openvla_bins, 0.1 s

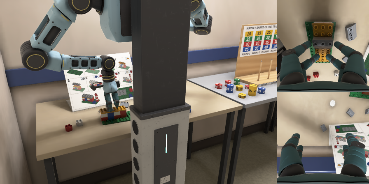R 55 -208 1285, 1 94 35, -91 16 -38, 112, tips 19 -66 131, 19 66 131, -19 66 131, -19 -66 131. L -129 68 1083, 9 93 36, -31 -32 90, 56, tips 19 36 130, 19 -37 131, -19 -16 127, -19 15 127. Base. Camera 510, -2 -94 -35

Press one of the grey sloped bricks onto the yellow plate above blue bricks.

128 128 128 128 128 128 255 128 128 128 128 128 128 128 128 128 128 128 128 128 123 127 128 128 128 138 128 126 128 128 130 128 128 126 128 128 130 128 128 128 128
